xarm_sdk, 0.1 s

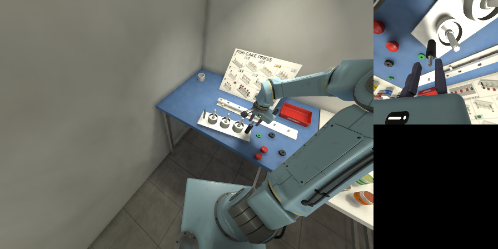R 484 -97 126, 1 1 -100, 72 69 1, 29. Camera 14 194 637, 61 8 -79, 13 -99 0
arm.set_servo_cartesian([483.6, -96.6, 125.7, 179.4, 0.1, 134.0])
arm.set_gripper_position(348)

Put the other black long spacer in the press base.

arm.set_servo_cartesian([493.1, -107.8, 164.7, 179.4, 0.0, 133.9])
arm.set_gripper_position(383)
